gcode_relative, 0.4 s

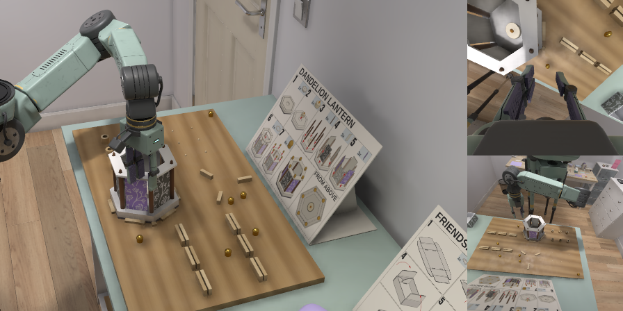R 449 -297 184, 1 0 -100, 22 -98 0, 40. Base. Camera -122 -1272 1054, 53 62 -58, 78 -62 5

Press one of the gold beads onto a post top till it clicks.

G91 G1 X-22.4 Y-14.1 Z-79.9
